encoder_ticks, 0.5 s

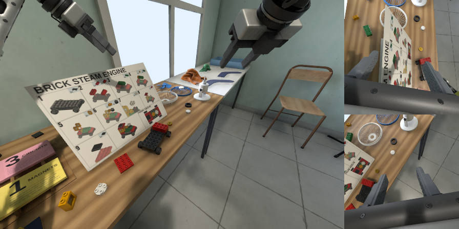R joints 119 40 -82 102 -94 87 52, 502 -126 1066, 63 13 -77, 21 -98 0, 56. L joints 100 45 -49 67 -91 101 -14, 560 290 1089, 46 -40 -79, -65 -76 1, 88. Torso joints 242. Base. Camera 128 10 1133, 82 9 -57, 11 -99 0
3406,2498,1118,3203,984,3033,2638,56,3190,2556,1486,2810,1012,3193,1884,88,242,0,0,2048

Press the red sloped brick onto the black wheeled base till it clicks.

3406,2498,1118,3203,984,3033,2637,56,3220,2623,1489,2610,1026,3273,1584,88,242,0,0,2048
